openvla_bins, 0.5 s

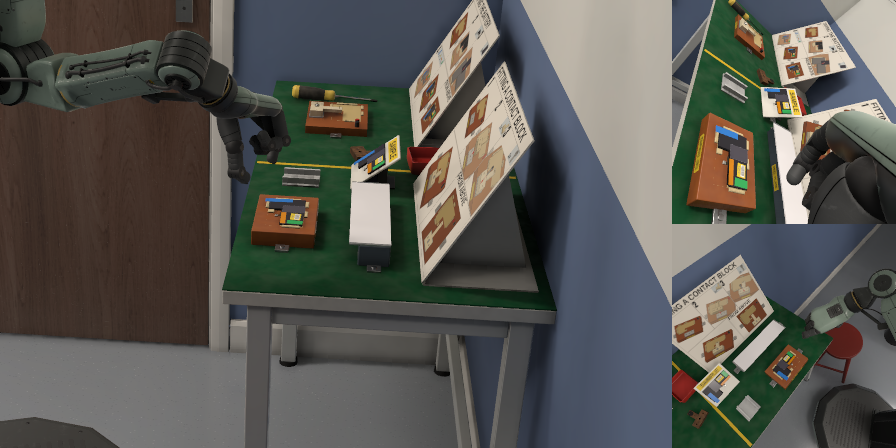R -126 -90 1829, 21 89 40, 51 -45 73, 39, tips 19 16 138, 20 96 140, 8 52 90, -13 49 79. Base. Camera 861, 5 -91 -42

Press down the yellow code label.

done
